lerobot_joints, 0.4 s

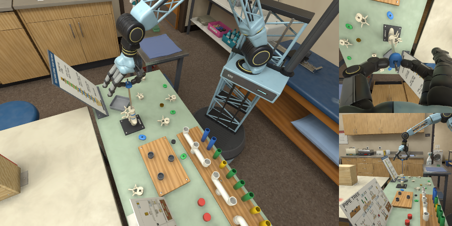R joints 48 34 26 89 -22 54 5, 704 -388 348, 8 -11 -99, 94 -32 11, 26, tips 0 -27 158, 30 100 173, 0 23 160, -30 102 173. Torso joints 501. Base. Camera 1106 128 934, -53 -34 -78, -62 78 8
{"j1.pos": 47.9, "j2.pos": 34.1, "j3.pos": 26.2, "j4.pos": 89.2, "j5.pos": -22.4, "j6.pos": 54.4, "j7.pos": 5.1, "grip.pos": 17, "thumb_x.pos": 0.0, "thumb_y.pos": -26.9, "thumb_z.pos": 157.7, "index_x.pos": 30.3, "index_y.pos": 100.3, "index_z.pos": 173.5, "middle_x.pos": 0.0, "middle_y.pos": 22.7, "middle_z.pos": 160.2, "ring_x.pos": -30.3, "ring_y.pos": 102.0, "ring_z.pos": 173.1, "t1.pos": 501.4, "forward.pos": 0.0, "left.pos": 0.0, "turn_left.pos": 0.0}

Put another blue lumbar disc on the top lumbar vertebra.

{"j1.pos": 33.0, "j2.pos": 34.8, "j3.pos": 14.9, "j4.pos": 93.5, "j5.pos": -42.2, "j6.pos": 53.2, "j7.pos": 23.3, "grip.pos": 7, "thumb_x.pos": 0.0, "thumb_y.pos": -23.5, "thumb_z.pos": 156.4, "index_x.pos": 30.3, "index_y.pos": 100.6, "index_z.pos": 173.2, "middle_x.pos": 0.0, "middle_y.pos": 16.6, "middle_z.pos": 156.9, "ring_x.pos": -30.3, "ring_y.pos": 101.7, "ring_z.pos": 173.3, "t1.pos": 502.1, "forward.pos": 0.0, "left.pos": 0.0, "turn_left.pos": 0.0}
